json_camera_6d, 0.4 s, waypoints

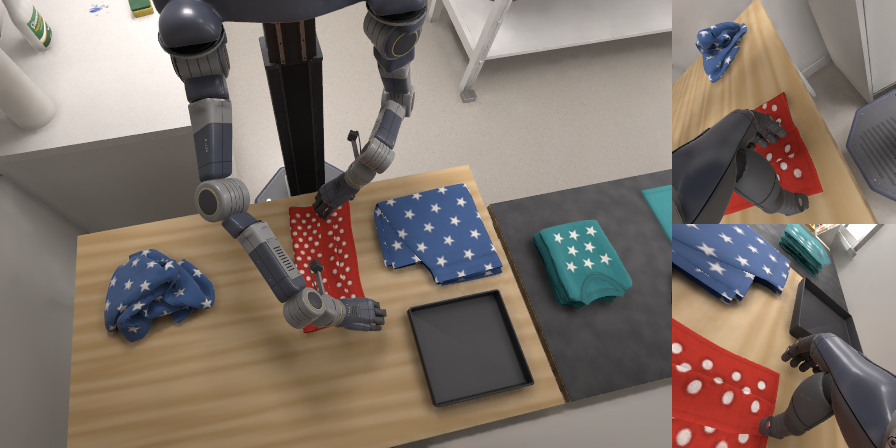R 58 231 1013, 6 39 92, 99 -11 -2, 78, tips 15 0 125, 21 93 125, 4 93 125, -12 93 122, -28 94 108. L -1 -63 1140, 6 38 92, 95 -31 6, 78, tips 15 0 124, 21 -93 125, 4 -94 126, -13 -94 121, -28 -94 108. Base. Camera 1852, 1 -40 -92
{"right": {"position": [0.058, 0.231, 1.013], "rotation": [-0.089, -0.913, 0.399, 0.994, -0.107, -0.024], "gripper": 0.078, "thumb": [0.015, 0.000, 0.125], "index": [0.021, 0.093, 0.125], "middle": [0.004, 0.093, 0.125], "ring": [-0.012, 0.093, 0.122], "little": [-0.028, 0.094, 0.108]}, "left": {"position": [-0.001, -0.063, 1.140], "rotation": [-0.311, -0.870, 0.381, 0.948, -0.311, 0.063], "gripper": 0.078, "thumb": [0.015, 0.000, 0.124], "index": [0.021, -0.093, 0.125], "middle": [0.004, -0.094, 0.126], "ring": [-0.013, -0.094, 0.121], "little": [-0.028, -0.094, 0.108]}, "base": [0.000, 0.000, 0.000]}

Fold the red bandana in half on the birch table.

{"right": {"position": [0.058, 0.235, 1.022], "rotation": [-0.088, -0.915, 0.394, 0.994, -0.109, -0.031], "gripper": 0.078, "thumb": [0.015, -0.001, 0.124], "index": [0.022, 0.093, 0.126], "middle": [0.004, 0.093, 0.125], "ring": [-0.012, 0.093, 0.122], "little": [-0.028, 0.095, 0.107]}, "left": {"position": [-0.001, -0.056, 1.154], "rotation": [-0.312, -0.871, 0.379, 0.948, -0.314, 0.057], "gripper": 0.078, "thumb": [0.015, 0.000, 0.124], "index": [0.021, -0.093, 0.126], "middle": [0.004, -0.094, 0.126], "ring": [-0.013, -0.093, 0.121], "little": [-0.028, -0.095, 0.107]}, "base": [0.000, 0.000, 0.000]}
